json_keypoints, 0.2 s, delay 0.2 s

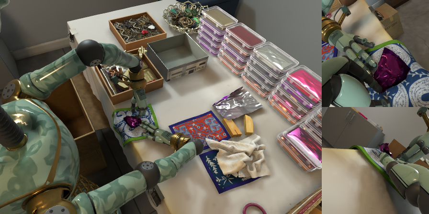R 407 9 713, -27 29 -92, -21 91 35, 26, tips 47 87 62, 22 121 81, 3 130 84. L 393 132 765, -27 10 -96, -17 97 15, 7, tips 13 -25 104, 13 -53 105, 5 -37 63. Camera 192 -335 1476, 34 50 -79, 87 -50 6
{"right": {"points": [439.5, -26.5, 823.0, 412.2, -12.2, 704.8, 402.6, 29.4, 720.8], "thumb": [46.7, 87.1, 62.3], "index": [22.4, 120.5, 81.2], "middle": [3.3, 129.9, 84.4]}, "left": {"points": [424.9, 120.3, 880.1, 390.5, 145.1, 767.1, 394.9, 119.0, 763.1], "thumb": [12.9, -25.3, 104.0], "index": [12.9, -52.7, 105.2], "middle": [5.4, -36.6, 62.5]}}

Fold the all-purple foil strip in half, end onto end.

{"right": {"points": [439.0, -26.2, 822.5, 411.8, -11.9, 704.5, 402.6, 28.2, 719.6], "thumb": [45.9, 87.5, 62.4], "index": [22.1, 120.1, 81.7], "middle": [3.3, 128.1, 87.6]}, "left": {"points": [423.1, 125.7, 878.4, 388.4, 152.3, 765.6, 393.4, 123.3, 761.2], "thumb": [13.0, -25.1, 104.1], "index": [11.9, -58.6, 106.2], "middle": [5.4, -36.6, 62.9]}}
